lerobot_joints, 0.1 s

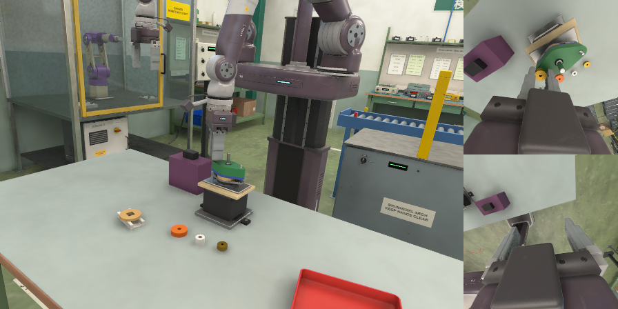R joints 36 7 22 112 -1 38 -36, 325 -384 369, 0 -1 -100, 0 -100 1, 94. L joints -25 39 32 92 0 16 170, 397 27 171, 1 0 -100, 57 82 0, 23. Torso joints 881. Base. Camera 1004 556 438, -75 -59 -31, -63 77 7
{"right_j1.pos": 36.1, "right_j2.pos": 7.5, "right_j3.pos": 22.1, "right_j4.pos": 111.6, "right_j5.pos": -0.7, "right_j6.pos": 38.5, "right_j7.pos": -35.6, "right_grip.pos": 100, "left_j1.pos": -25.5, "left_j2.pos": 39.3, "left_j3.pos": 32.2, "left_j4.pos": 92.4, "left_j5.pos": 0.0, "left_j6.pos": 15.7, "left_j7.pos": 170.4, "left_grip.pos": 25, "t1.pos": 881.1, "forward.pos": 0.0, "left.pos": 0.0, "turn_left.pos": 0.0}

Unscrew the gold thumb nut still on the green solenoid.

{"right_j1.pos": 36.1, "right_j2.pos": 7.5, "right_j3.pos": 22.1, "right_j4.pos": 111.6, "right_j5.pos": -0.7, "right_j6.pos": 38.5, "right_j7.pos": -35.6, "right_grip.pos": 100, "left_j1.pos": -25.5, "left_j2.pos": 39.5, "left_j3.pos": 32.2, "left_j4.pos": 92.2, "left_j5.pos": -0.1, "left_j6.pos": 15.7, "left_j7.pos": 170.0, "left_grip.pos": 36, "t1.pos": 881.0, "forward.pos": 0.1, "left.pos": 0.1, "turn_left.pos": 0.0}
